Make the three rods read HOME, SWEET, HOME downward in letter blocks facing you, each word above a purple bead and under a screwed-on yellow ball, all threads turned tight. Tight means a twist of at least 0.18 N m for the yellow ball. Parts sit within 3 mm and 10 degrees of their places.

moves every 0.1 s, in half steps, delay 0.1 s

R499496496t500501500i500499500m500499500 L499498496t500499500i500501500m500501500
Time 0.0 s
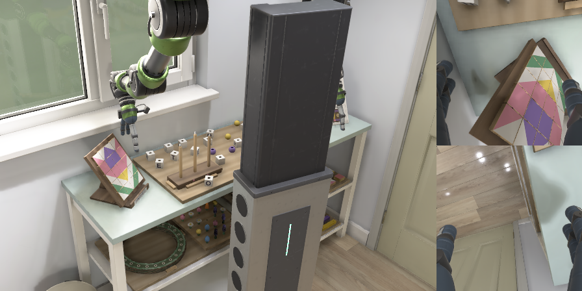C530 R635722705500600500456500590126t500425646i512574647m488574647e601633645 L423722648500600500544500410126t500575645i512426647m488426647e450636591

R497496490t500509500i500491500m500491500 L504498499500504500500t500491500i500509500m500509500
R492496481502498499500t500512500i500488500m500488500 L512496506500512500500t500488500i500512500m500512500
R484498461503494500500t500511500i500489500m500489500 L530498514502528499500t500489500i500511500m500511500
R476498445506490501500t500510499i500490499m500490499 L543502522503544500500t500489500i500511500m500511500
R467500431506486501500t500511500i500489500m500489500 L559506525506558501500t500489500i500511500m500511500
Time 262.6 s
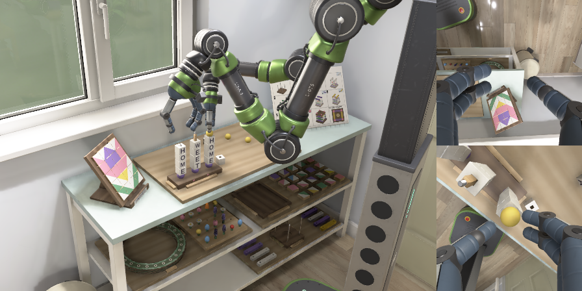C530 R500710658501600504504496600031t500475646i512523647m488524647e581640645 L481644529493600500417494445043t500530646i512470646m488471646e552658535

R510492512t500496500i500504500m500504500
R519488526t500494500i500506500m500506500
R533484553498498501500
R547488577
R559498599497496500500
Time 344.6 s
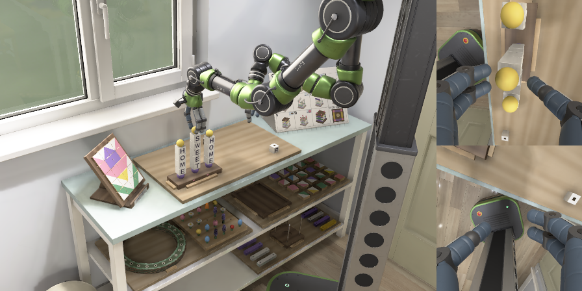C530 R542699661500600500542500591043t500469645i512529647m488529646e625660637 L486707649509599487446516583043t500530646i512470646m488471646e549643578

L502498496500528500500
L503498497500548500500t500496499i500503500m500503500
L505498496500584500500t500486495i500511497m500511497
L506498498500616500500t500482492i500513495m500514495
L506500498500640500500t500477490i500517494m500518494
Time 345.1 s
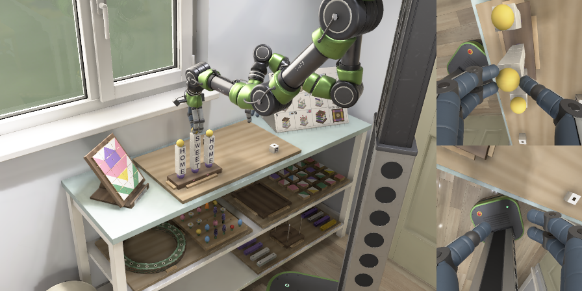C530 R542699661500600500542500591043t500469645i512529647m488529646e625660637 L486707649505599485469516594022t500520645i512480646m488481646e548642577

L506498498502648499500t500478490i500517494m500518493
L505498496502650499500
L505498493502650499500t500480491i500516494m500516494
L504498492502650499500i500515494
L504498492499650498500t500481492i500514495m500515494
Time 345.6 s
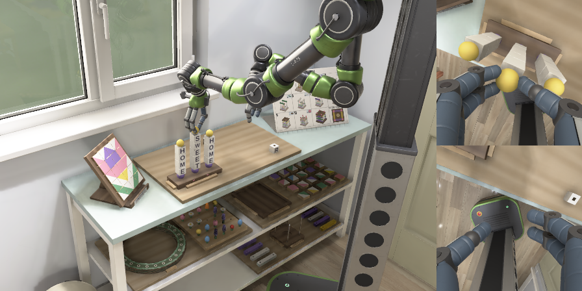C530 R542699661500600500542500591043t500469645i512529647m488529646e625660637 L487707649489599488567516572018t500517644i512482646m488483646e541636581

L502498490499650498500
L501498492499650498500
L500498490499650498500t500482492m500514495
L500498490498650501500
L500498490498650501500
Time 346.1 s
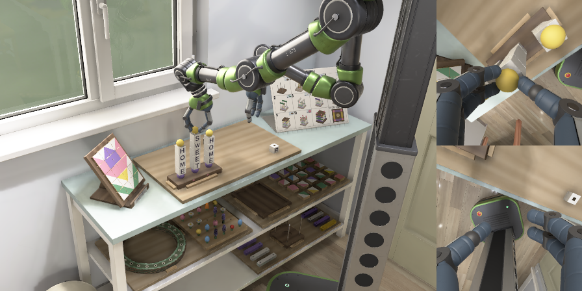C530 R542699661500600500542500591043t500469645i512529647m488529646e625660637 L487707648485599505595516472018t500517644i512482646m488483646e536626589

L498498491498648501500
L497498493498648501500
L496498495498650501500
L496498495498650501500
L496498498498650501500
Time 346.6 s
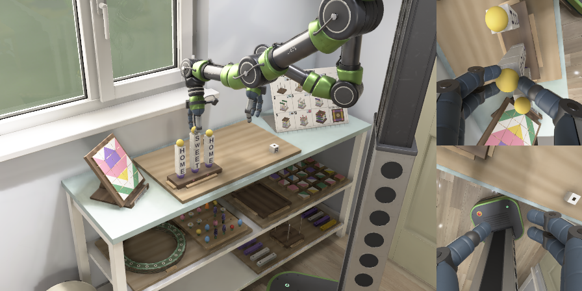C530 R542699661500600500542500591043t500469645i512529647m488529646e625660637 L486707647497599516517517403018t500517644i512482646m488482646e539626592

L496498498498650501500
L497498500498650501500
L500498500498650501500
L501498502500648500500
L501498502500648500500
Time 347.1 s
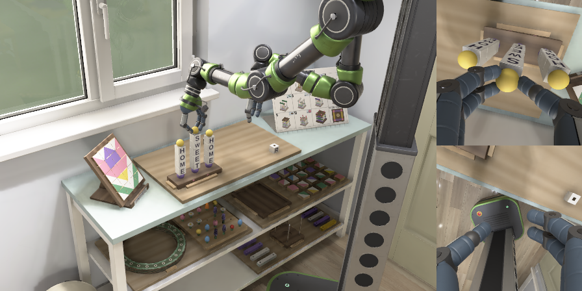C530 R542699661500600500542500591043t500469645i512529647m488529646e625660637 L485708648513599509420516443018t500517644i512482646m488482646e546636586

L503498503501648502500
L503498503501650502500
L503498503501642502500
R503498497 L501498502501600502500
hold
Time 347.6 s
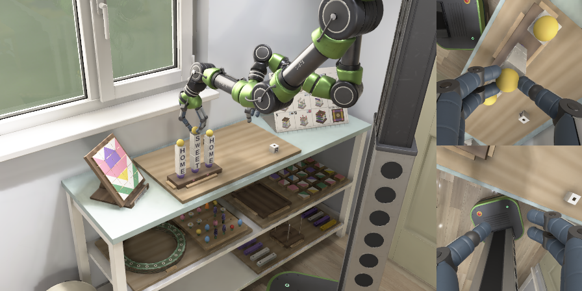C530 R542699661500600500542500591043t500469645i512529647m488529646e625660637 L485708648514599492413517546018t500517644i512482646m488482646e549642579

hold
hold
hold
L502498496500496500500t500487495i500510496m500511496
L502498496500490500500t500496499i500504499m500504499
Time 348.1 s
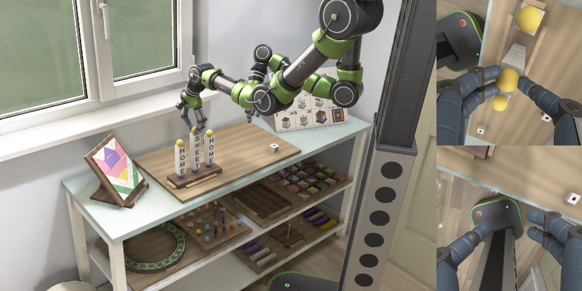C530 R542699661500600500542500591043t500469645i512529647m488529646e625660637 L485708649512599490425516564018t500517644i512482646m488482646e549642578

L502498496500474500500t500501500i500499500m500499500
L502498496500452500500t500502500i500498500m500498500
L501498494500416500500t500503500i500497500m500497500
L501498492500382500500t500504500i500496500m500496500
L501498492500360500500m500497500
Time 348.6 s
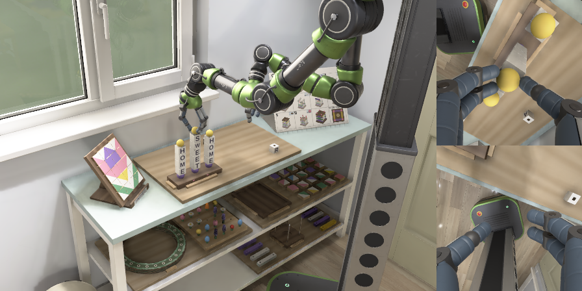C530 R542699661500600500542500591043t500469645i512529647m488529646e625660637 L485708648515599494408516535024t500521644i512480646m488479646e549642579

L501498492501352502500
L501498494500352503500t500501500i500498500m500498500
L503498495498352501500t500502500
L503498495498350501500t500502501i500498500
L505498493500350500500t500502501m500499500
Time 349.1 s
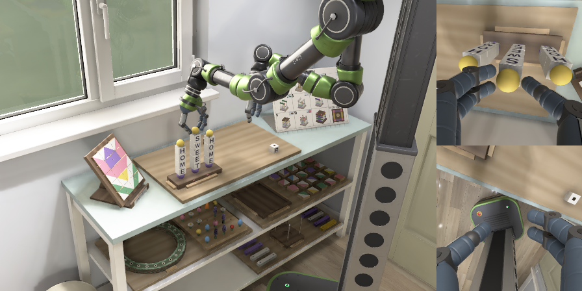C530 R542699661500600500542500591043t500469645i512529647m488529646e625660637 L486708647512599511427516434031t500524644i512476646m488476646e546636585

L506498495500350500500t500502501
L506496495500352500500
L507496497499352498500
L506496498499352498500
L506498498499350498500
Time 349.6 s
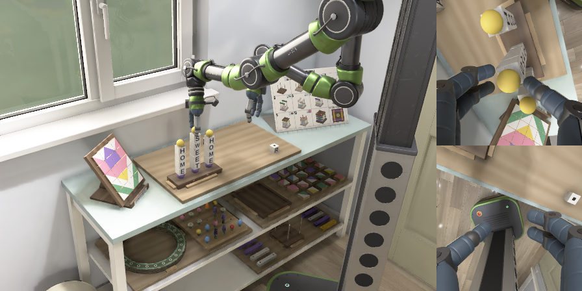C530 R542699661500600500542500591043t500469645i512529647m488529646e625660637 L486708648495599516527516405034t500526646i512475646m488475646e539627592

L504498499500350500500
L504498499500350500500
L504496499500350500500
L504498499502350499500
L503498500502352499500
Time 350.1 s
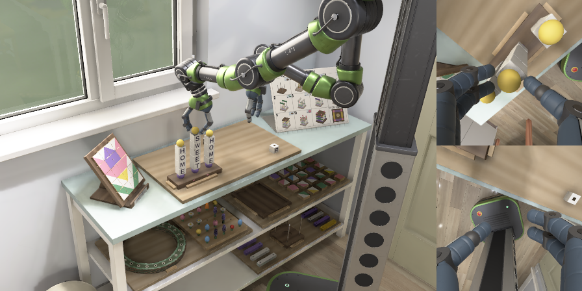C530 R542699661500600500542500591043t500469645i512529647m488529646e625660637 L487708648484599502597517482034t500526646i512475646m488475646e536626590

L501498502502352499500
L500498503502352499500
L500498503502350499500
L500498500500350500500
L499498498501350502500
